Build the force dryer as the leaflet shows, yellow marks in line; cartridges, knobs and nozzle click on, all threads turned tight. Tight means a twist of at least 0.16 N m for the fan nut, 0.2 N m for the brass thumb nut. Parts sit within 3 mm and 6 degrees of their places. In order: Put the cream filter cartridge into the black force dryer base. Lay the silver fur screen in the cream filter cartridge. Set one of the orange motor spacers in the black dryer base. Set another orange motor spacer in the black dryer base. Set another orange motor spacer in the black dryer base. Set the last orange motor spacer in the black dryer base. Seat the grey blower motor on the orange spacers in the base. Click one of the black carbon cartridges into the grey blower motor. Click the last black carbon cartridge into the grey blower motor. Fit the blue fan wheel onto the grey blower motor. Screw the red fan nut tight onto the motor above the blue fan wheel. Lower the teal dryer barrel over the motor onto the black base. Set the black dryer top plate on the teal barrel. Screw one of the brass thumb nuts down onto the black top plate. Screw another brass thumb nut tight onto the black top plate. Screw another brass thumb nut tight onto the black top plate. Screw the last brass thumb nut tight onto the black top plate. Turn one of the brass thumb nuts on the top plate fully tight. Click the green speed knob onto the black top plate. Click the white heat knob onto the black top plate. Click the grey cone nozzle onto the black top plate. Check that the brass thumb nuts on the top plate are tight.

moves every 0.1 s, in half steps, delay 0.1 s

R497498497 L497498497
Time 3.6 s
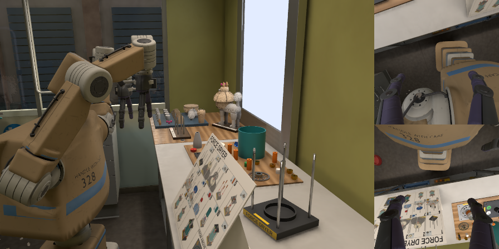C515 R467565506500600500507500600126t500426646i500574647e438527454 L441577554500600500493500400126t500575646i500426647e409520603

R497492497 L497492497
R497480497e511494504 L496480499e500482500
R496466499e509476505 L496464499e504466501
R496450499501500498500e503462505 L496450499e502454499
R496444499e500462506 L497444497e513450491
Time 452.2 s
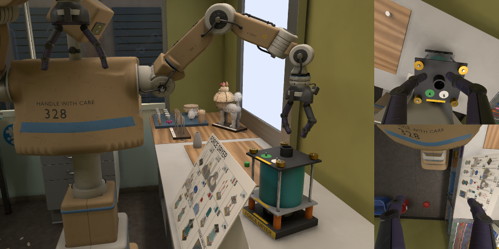C515 R431516455500600500599500517126t500426646i500574647e373478474 L587573492500600500566500425038t500527646i500473647e527485511

L483496532500428500500
L483498533502430500500
L483500533502432500500
L483504531500432500500
L487522522500452500500
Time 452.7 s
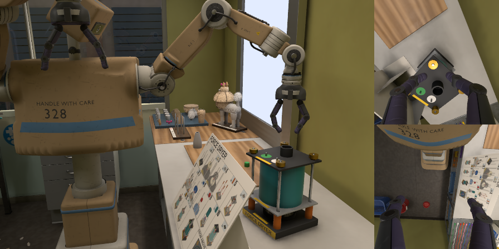C515 R431516455500600500599500517126t500426646i500574647e373478474 L583574500500600500598500478038t500527646i500473647e526481518

L490538516500470500500e514516500
L494530508e512514492
hold
L496498502500500500500
L496496502
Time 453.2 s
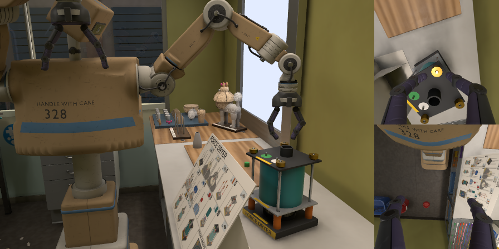C515 R431516455500600500599500517126t500426646i500574647e373478474 L582580502500600500600500492038t500527646i500473647e527483518

L498496502500498500500i500501500
L498500502500488500500t500495499i500508498
L498506502500476500500t500500501i500501500
L498508500500470500500t500493498i500511497
L498510502500472500500t500501501i500498501
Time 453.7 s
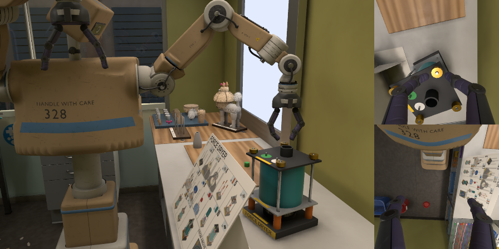C515 R431516455500600500599500517126t500426646i500574647e374478474 L582582502500600500600500506032t500525646i500477646e528484519

L498518502500482500500
L498524502t500503501
L498518502
hold
hold
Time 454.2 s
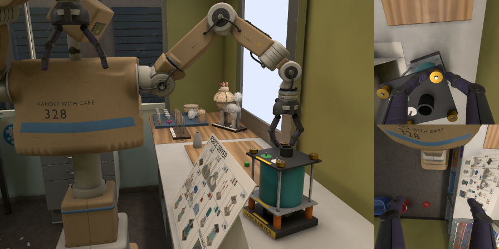C515 R431516455500600500599500517126t500426646i500574647e374478474 L583586502499600500599501514034t500526646i500475647e531486519

hold
L496496502
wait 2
L496496500t500495500i500505500
hold
Lt500495500i500505500
L498496502t500495500i500505500
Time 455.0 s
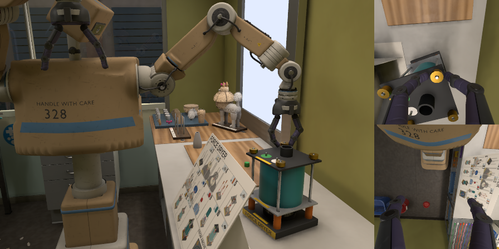C515 R431516455500600500599500517126t500426646i500574647e374478474 L582586502500600500599500514026t500522646i500479647e531486519

Lt500499500i500505500
Lt500501500i500502500
Lt500487495i500519492
Lt500473487i500537479
L498496502500506498500t500464479i500547466
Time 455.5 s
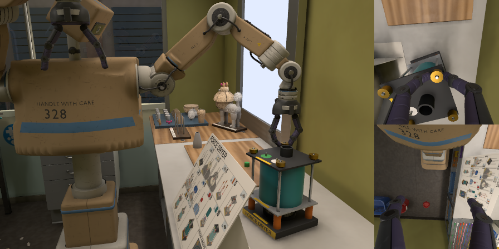C515 R431516455500600500599500517126t500426646i500574647e373478474 L582586502499600500599500514019t500519646i500483646e531486519

L498496502500542498500i500546467
L496496502500580500500i500547467
L496494502500600500500t500467481
L496494502500606500500
L496494502500604500500
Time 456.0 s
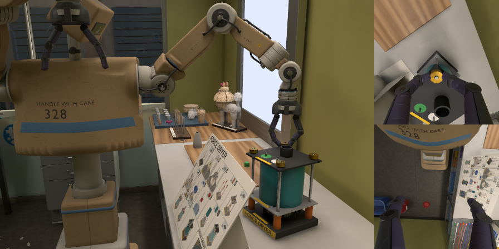C515 R431516455500600500599500517126t500426646i500574647e373478474 L582586502500600500587500450018t500517645i500483646e529485515

L496494502500606500500
L496496502500606500500e497510468
L496496502500600498500
L498494502500562498500
L498494502498522500500
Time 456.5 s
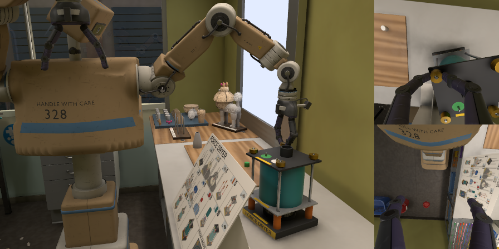C515 R431516455500600500599500517126t500426646i500574647e373479474 L582586502501600501520501402018t500517645i500483646e528486508

hold
L498494502500500500500
hold
hold
hold
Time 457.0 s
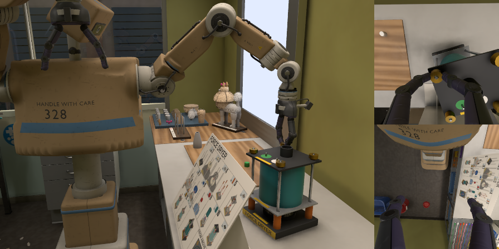C515 R431516455500600500599500517126t500426646i500574647e373479474 L582586502500600501519501402018t500517645i500483646e528487508

hold
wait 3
L500496502500546500500
L500496502500590500500
L498494502500608500500
L498494502498606500500
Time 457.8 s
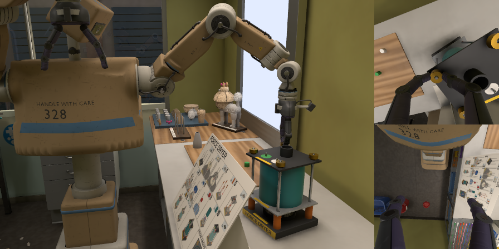C515 R431516455500600500599500517126t500426646i500574647e374479474 L582586502500600501470501404018t500517645i500483646e528488505

L498496502498570500500
L498496502500530500500
hold
hold
hold
hold
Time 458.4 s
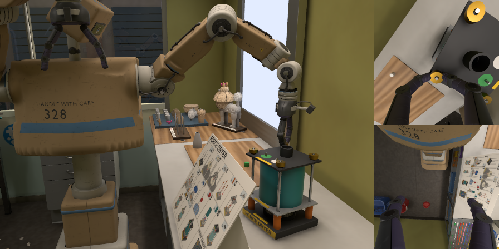C515 R431516455500600500599500517126t500426646i500574647e374479474 L583587502500600501443501418018t500517645i500483646e528489503

L496494504498530500500
L496494504500552500500
L498496502500542500500
hold
hold
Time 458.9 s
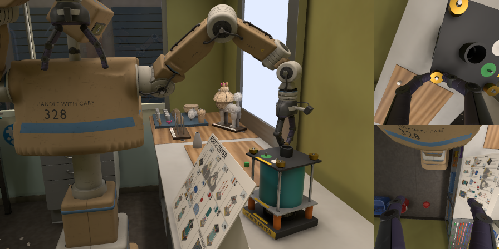C515 R431516455500600500599500517126t500426646i500574647e373479474 L583586502500600500425500434018t500518645i500483646e528490502

hold
L498496502500496500500t500474487i500538478
L498496502500490498500t500491497i500514495
L498496502500492498500t500501500i500499500
Lt500503500i500497500
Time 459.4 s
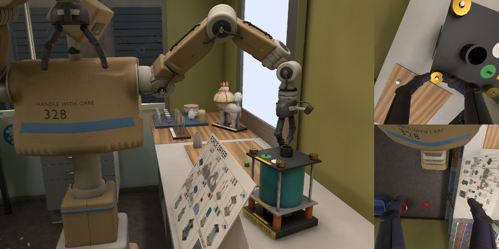C515 R431516456500600500599500517126t500426646i500574647e374479474 L583586502501600500429501429020t500519645i500482646e528489502

Lt500504500i500495500
L498492504t500506500i500493500e504496514
L496470514500498500500t500506500e497472548
L493448528500494500500i500495500e488454580
L484456562500488500500e488462584
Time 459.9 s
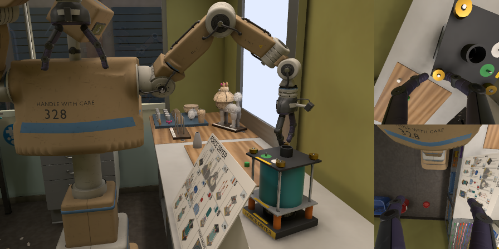C515 R431516455500600500599500517126t500426646i500574647e373478474 L583581505501600500430501428035t500527645i500475646e526484512

L481478593500480500500t500501501e492476572
L481496609500476500500e496486560
L483504611502476500500
L481512611502476502500
L481518609502474500500
